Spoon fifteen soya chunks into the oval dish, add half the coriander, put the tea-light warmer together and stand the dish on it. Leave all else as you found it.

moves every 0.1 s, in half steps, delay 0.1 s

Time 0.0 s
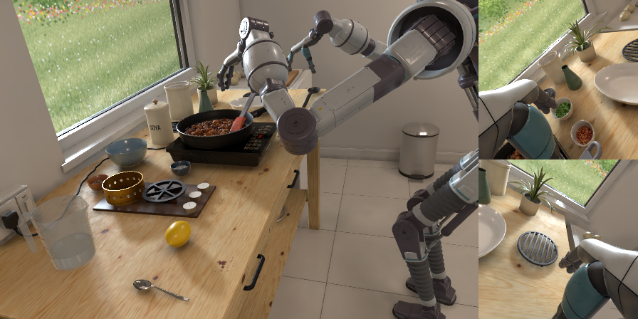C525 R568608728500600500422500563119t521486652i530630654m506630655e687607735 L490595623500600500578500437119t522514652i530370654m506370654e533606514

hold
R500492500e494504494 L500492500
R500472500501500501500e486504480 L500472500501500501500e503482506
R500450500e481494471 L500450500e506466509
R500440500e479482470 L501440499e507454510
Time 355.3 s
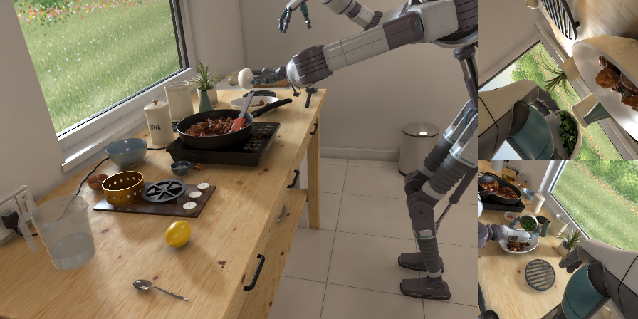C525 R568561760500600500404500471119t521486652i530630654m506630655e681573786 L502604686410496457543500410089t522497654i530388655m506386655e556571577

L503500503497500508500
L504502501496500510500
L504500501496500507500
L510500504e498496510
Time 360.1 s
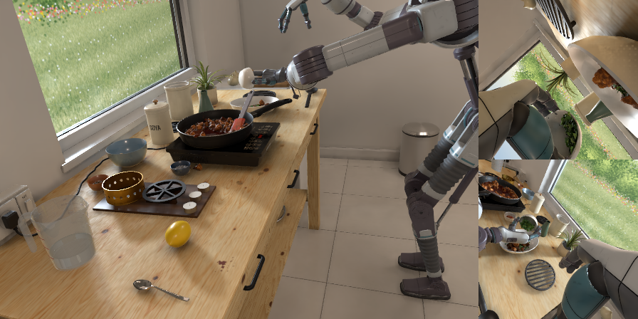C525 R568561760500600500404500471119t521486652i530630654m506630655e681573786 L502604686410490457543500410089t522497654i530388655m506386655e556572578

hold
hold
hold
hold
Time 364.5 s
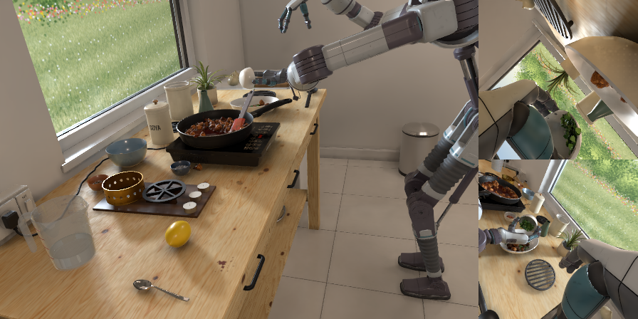C525 R568561761500600500404500471119t521486652i530630654m506630655e681573786 L502604686411486457543500410089t521497653i530389655m506387655e556571578

L510500504t501484501
hold
hold
hold
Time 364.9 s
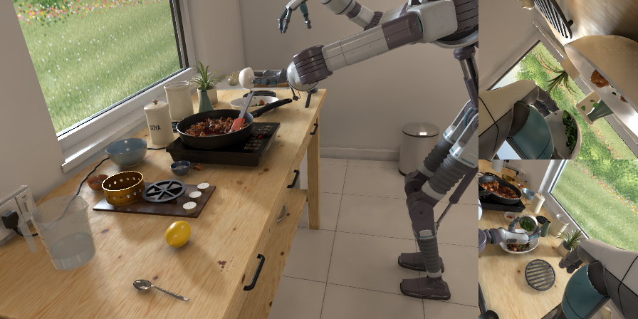C525 R568561760500600500404500471119t521486652i530630654m506630655e681573786 L503604686410486458543500410089t521497654i530389655m506387655e556572579

hold
hold
hold
hold
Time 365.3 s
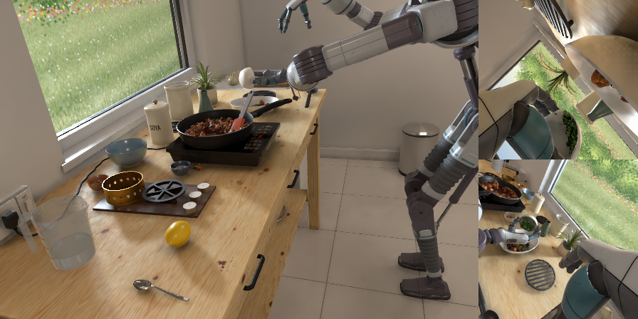C525 R568561760500600500404500471119t521486652i530630654m506630655e681573786 L503604686411486458543500410089t522497654i530389655m506387655e556572579

hold
hold
hold
hold
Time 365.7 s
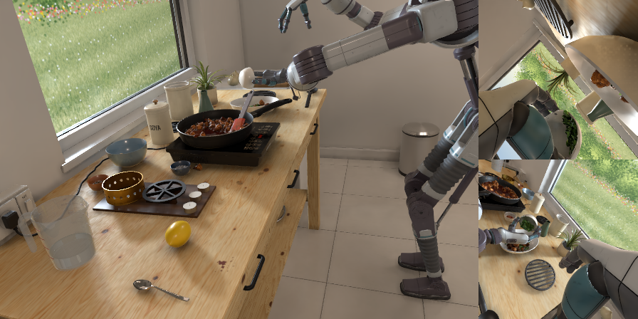C525 R568561760500600500404500471119t521486652i530630654m506630655e681573786 L503604686410486458543500410089t522497654i530389655m506387655e556572579

hold
hold
hold
hold
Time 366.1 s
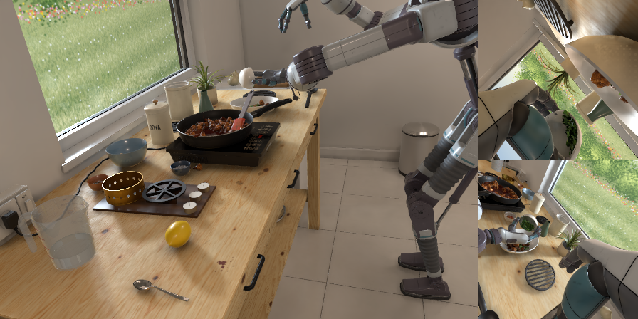C525 R568561760500600500404500471119t521486652i530630654m506630655e681573786 L503604686410486458543500410089t522497654i530389655m506387655e556572579

hold
hold
hold
hold
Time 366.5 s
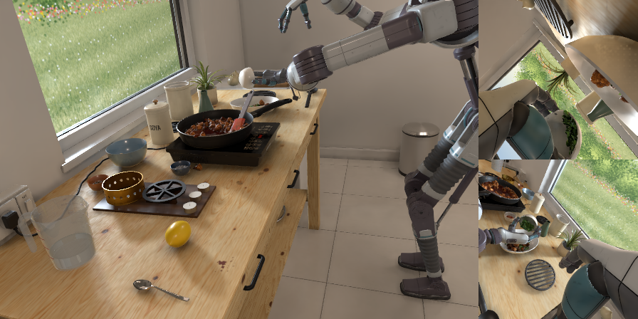C525 R568561760500600500404500471119t521486652i530630654m506630655e681573786 L503604686411486458543500410089t522497654i530389655m506387655e556572579

hold
hold
hold
hold
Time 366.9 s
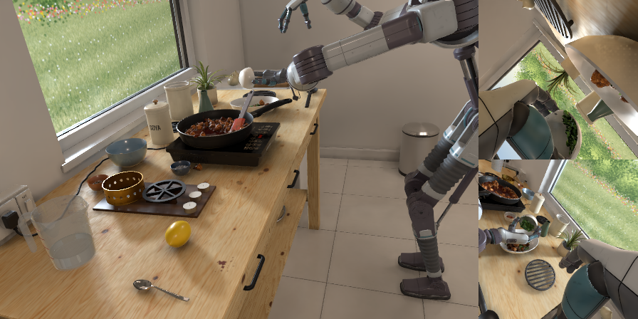C525 R568561760500600500404500471119t521486652i530630654m506630655e681573786 L503604686411486458543500410089t522497654i530389655m506387655e556572579

hold
hold
hold
hold
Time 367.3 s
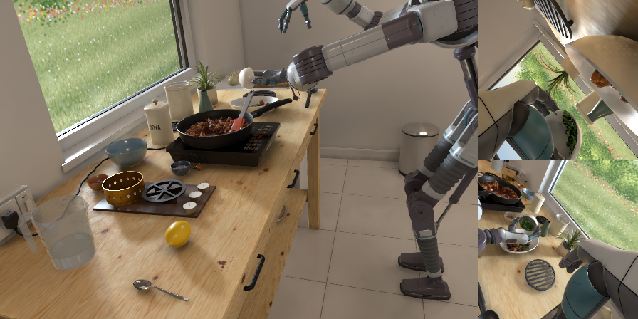C525 R568561760500600500404500471119t521486652i530630654m506630655e681573786 L503604686411486458543500410089t522497654i530389655m506387655e556572579

hold
hold
hold
hold
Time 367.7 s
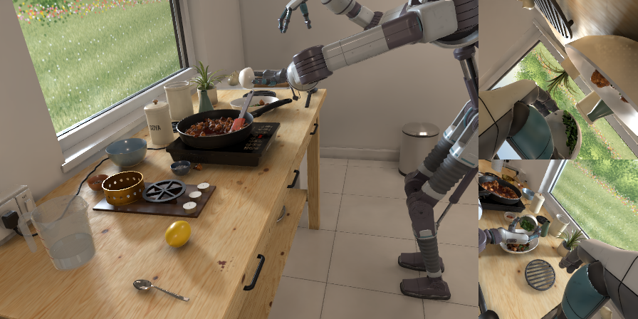C525 R568561760500600500404500471119t521486652i530630654m506630655e681573786 L503604686410486458543500410089t522497654i530389655m506387655e556572579

hold
hold
hold
hold
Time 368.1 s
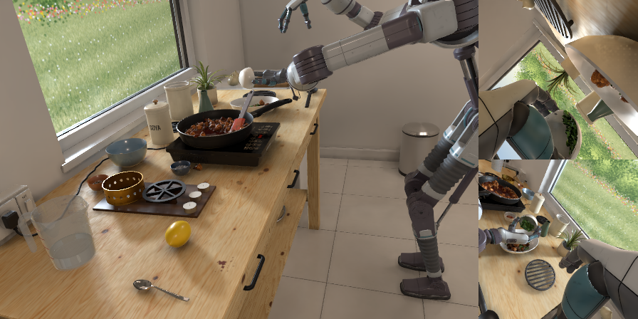C525 R568561760500600500404500471119t521486652i530630654m506630655e681573786 L503604686410486458543500410089t522497654i530389655m506387655e556572579

hold
hold
hold
hold
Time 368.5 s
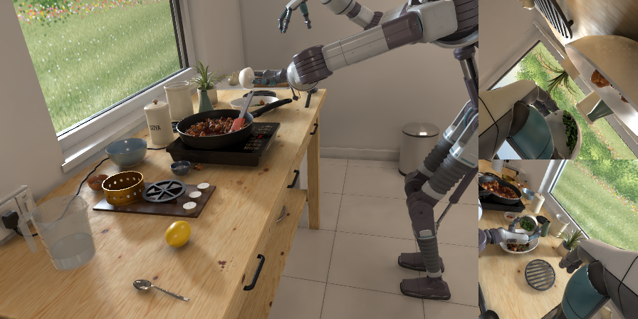C525 R568561760500600500404500471119t521486652i530630654m506630655e681573786 L503604686410486458543500410089t522497654i530389655m506387655e556572579

hold
hold
hold
hold
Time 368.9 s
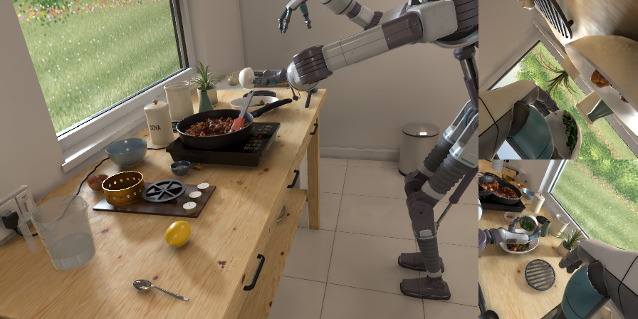C525 R568561760500600500404500471119t521486652i530630654m506630655e681573786 L503604686410486458543500410089t522497654i530389655m506387655e556572579

hold
hold
hold
hold
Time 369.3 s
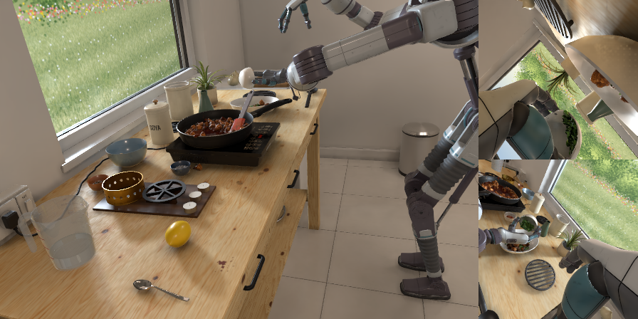C525 R568561760500600500404500471119t521486652i530630654m506630655e681573786 L503604686410486458543500410089t522497654i530389655m506387655e556572579

hold
hold
hold
hold
